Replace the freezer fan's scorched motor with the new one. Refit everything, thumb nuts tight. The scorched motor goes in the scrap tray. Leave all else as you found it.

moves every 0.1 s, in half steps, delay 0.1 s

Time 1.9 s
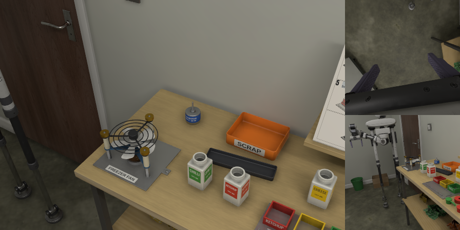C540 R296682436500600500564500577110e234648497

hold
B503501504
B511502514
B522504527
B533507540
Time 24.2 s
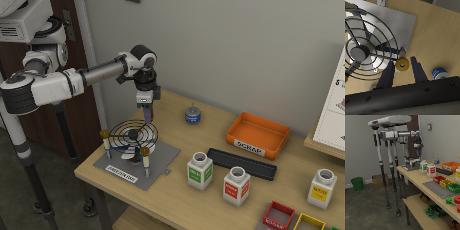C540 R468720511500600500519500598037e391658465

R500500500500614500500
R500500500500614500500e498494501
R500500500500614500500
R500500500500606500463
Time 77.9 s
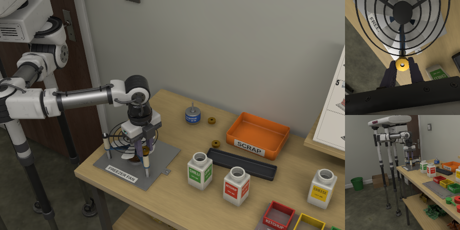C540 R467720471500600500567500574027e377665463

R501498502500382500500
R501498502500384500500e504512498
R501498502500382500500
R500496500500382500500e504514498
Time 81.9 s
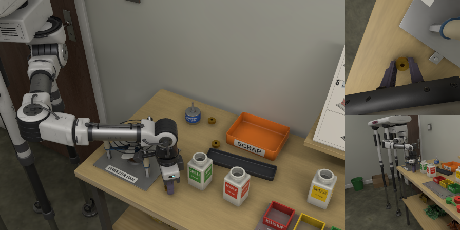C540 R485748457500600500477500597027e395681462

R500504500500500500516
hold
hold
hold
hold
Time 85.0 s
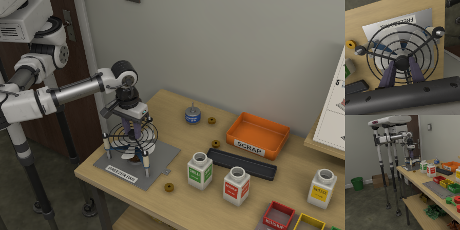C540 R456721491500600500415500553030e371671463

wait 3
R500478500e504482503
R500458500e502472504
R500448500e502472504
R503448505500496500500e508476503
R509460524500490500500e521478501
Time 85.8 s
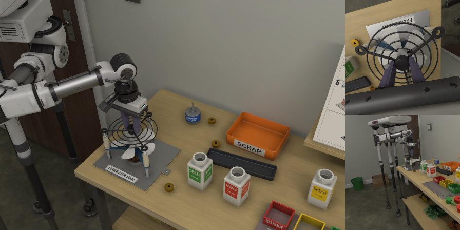C540 R456714491500600500415500553030e371666463

R516476548500482500500e535484499
R525492572500472500500e556490498
R532502591500466500500e574492498
R534508599500464500500e587496501
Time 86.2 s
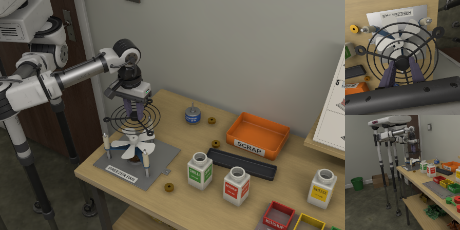C540 R460708501500600500409500541030e378663463

R533512602500462500500e591496505
R533514602502462499500e597498514
R535516601502464499500e600500519
R534518599500464500500e602502524
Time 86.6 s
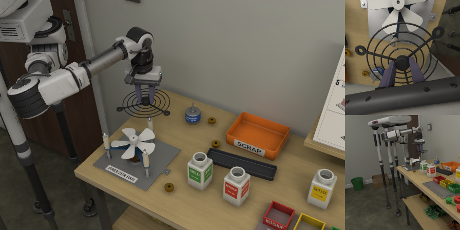C540 R467711523500600500401500513030e399662465

R532520600500462500500e603504531
R532522600500462500500e602506538
R532526595502464499500e597508545
R527530580502470499500
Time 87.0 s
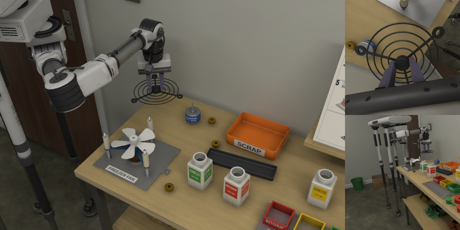C540 R474715544500600499401500485030e422662472

R518534558500476500500
R510548531500486500500
R502562510502494499500
R500574500e504536498
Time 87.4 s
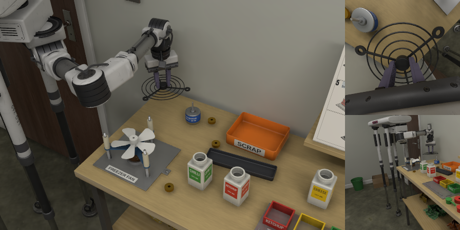C540 R479724558499600499405499468030e435666479

R499580498e504534500
R500574500e504530500
R500562500
R499544498
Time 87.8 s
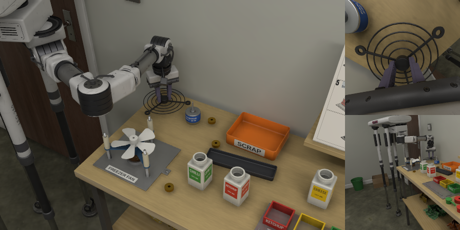C540 R479740558500600500406500467030e436674478

R497528499
hold
R500504500
hold
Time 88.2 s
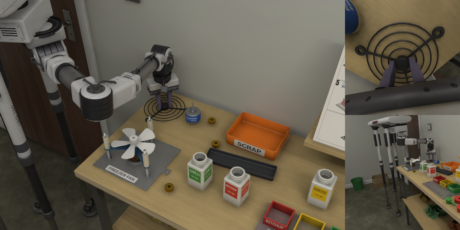C540 R479747558500600500406500467030e436678478

hold
R500504500500500500513
hold
hold
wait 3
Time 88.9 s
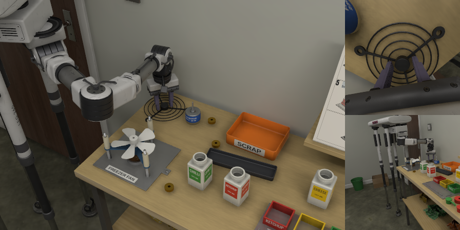C540 R478747558500600500406500467043e436678478

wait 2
R502476499
R499452494499504498497
R492436473499512498500
R482432449500520500500e446460470
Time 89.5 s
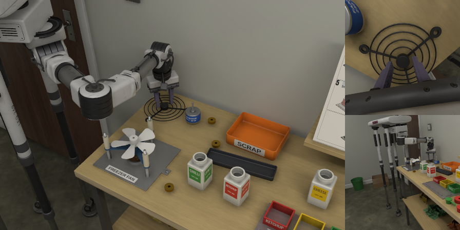C540 R479742557501600500405501468043e435675478

R478436431501526502500e426462460
R473442420501530502500e416468462
R471450416500532500500
R472454414500534500500
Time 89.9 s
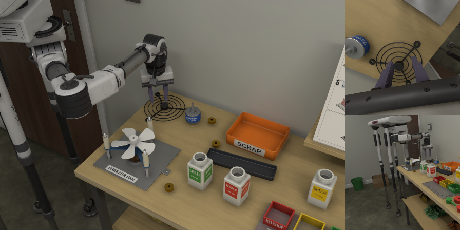C540 R475730545501600500401501483040e420668470

R471456412498534501500
R471458410498534501500e407480482
R470462408501534502500e405482487
R469466406501534502500e407490491
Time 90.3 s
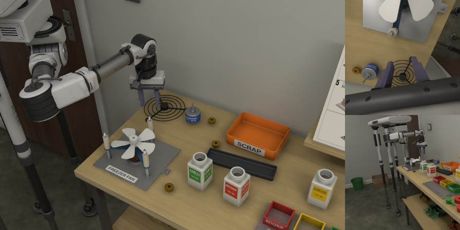C540 R468720526501600500400501508040e399664464

R469474406500536500500e412492497
R469484406500536500500
R471506410498534501500
R474526422498530501500
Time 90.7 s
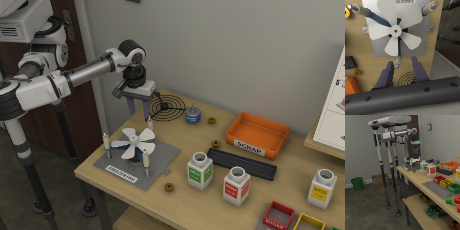C540 R461713503501600501407500538040e380663463

R482550449500520500500e461522501
R491562471500510500500
R497556488498504501500
R499540498
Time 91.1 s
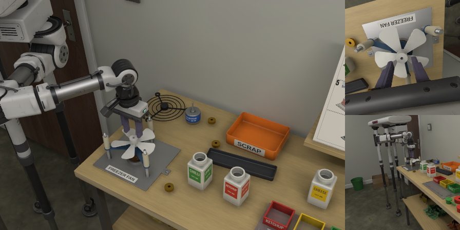C540 R457722491500600500415500552040e370668463

R501520502
hold
R500500500
R500500500500500500460
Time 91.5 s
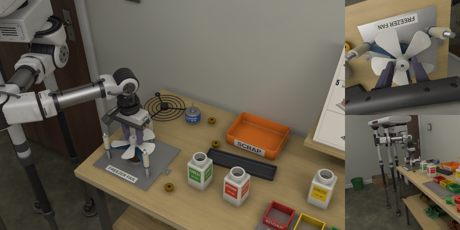C540 R456728491500600500415500553040e371671463

hold
hold
hold
hold
hold
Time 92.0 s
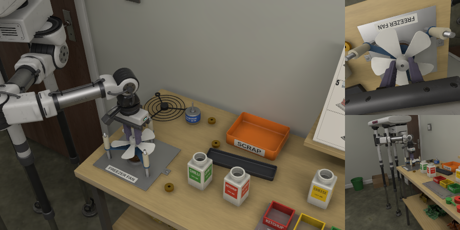C540 R457728491500600500415500553027e371671463

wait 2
R500488500
R500476500
R500466500
R500460500e499478503
R500470500e499480503
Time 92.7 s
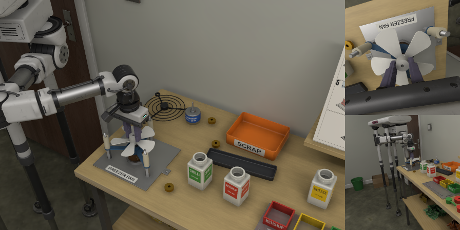C540 R457724491500600500415500553027e371670463

Re498492501
hold
hold
R500476500
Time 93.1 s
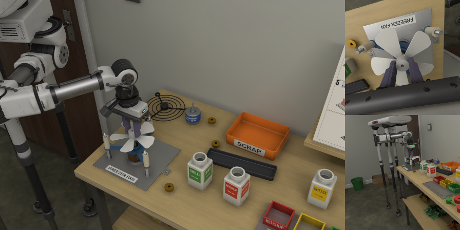C540 R457720491500600500415500553027e370667463

R502452499
R504450494
R511464486500502500500e508478503
R529478464e518482500
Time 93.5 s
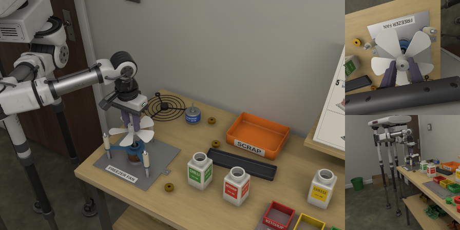C540 R457713490500600500415500553027e371664464

R548488442500502500500
R561496427500504500500
R566500420
R569502416497504499500e559500499
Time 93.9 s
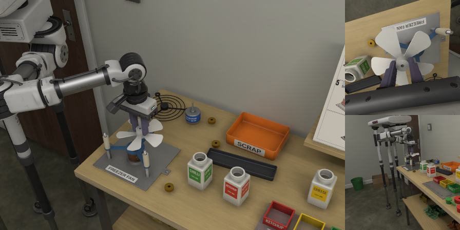C540 R464709482500600500416500554027e378662463

R569504416497506499500e563498501
R569504416497506499500e563502503
R569508416e567506506
R569508416497504499500e575510509
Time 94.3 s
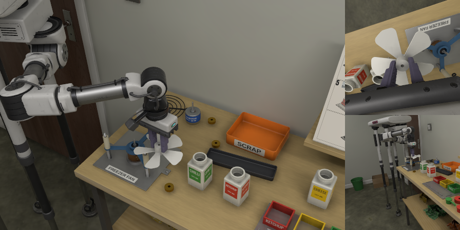C540 R479710464500600501418500557027e392663463

R569510416497504499500e584510513
R569514416497504499500e587508521
R566518420497504499500e592512527
R553526435497504499500e579516527
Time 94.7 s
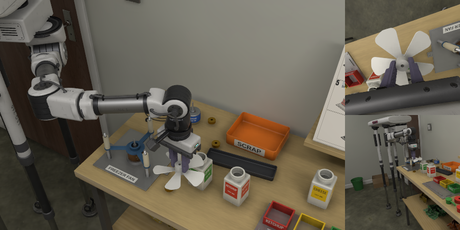C540 R494712446500600500419500559027e410665467

R539536453
R520552473
R506568490
R501580497500500500500
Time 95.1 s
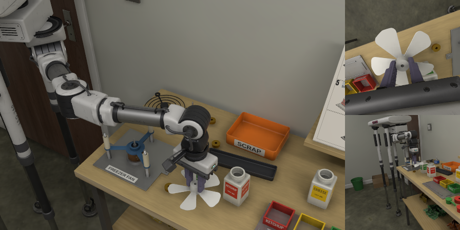C540 R505718433500600500421500561027e423670471

R500584500e494540496
R501578502e495536498
R500566500e496528500
R500548500
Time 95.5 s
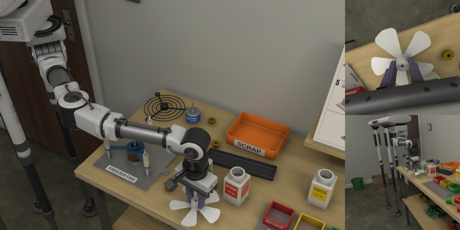C540 R505737433500600500421500561027e423678470

R501528502
R499514503
hold
hold
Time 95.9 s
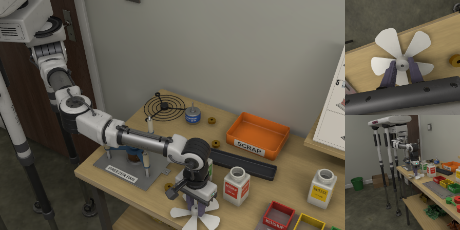C540 R505744433500600500421500561027e423682470

hold
R500502500500500500514
hold
hold
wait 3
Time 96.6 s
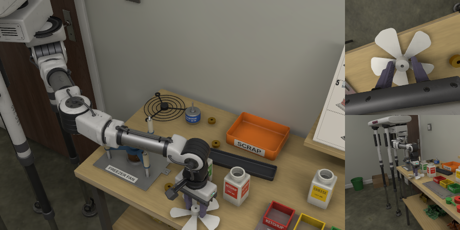C540 R505745433500600500421500561041e423682470

hold
hold
R500472500
R497444504500500500494
R482424518500498500500
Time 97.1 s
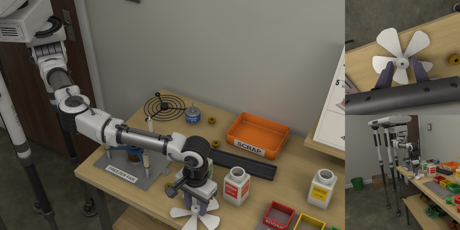C540 R505743433500600500421500561041e422681470

R463422535500496500500e445454477
R447430552500496500500
R434446567503496501497
R429458574503494501500
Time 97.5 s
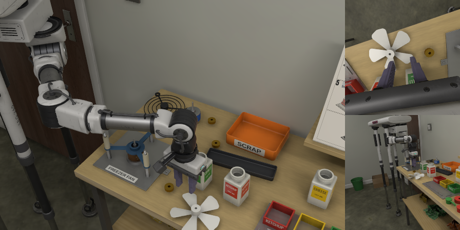C540 R496725442501600499419501559032e411672466

R427464575503494501500e412476487
R425466575503494501500
R426468577
R429474574503496501500
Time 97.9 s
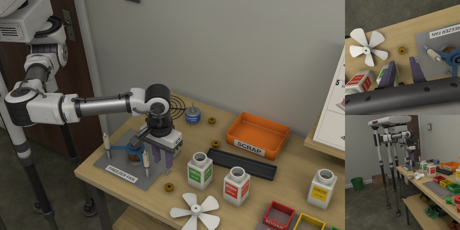C540 R482718456501600499417501556032e392667463

R436484566503496501500e439486502
R453502546501496502500
R473520528
R489544514
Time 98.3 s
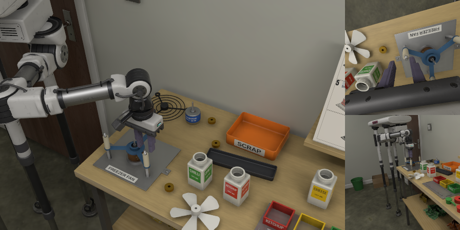C540 R468715470500600499415501553032e379665463

R495562504
R498558501
R500542500e499516498
R500522500
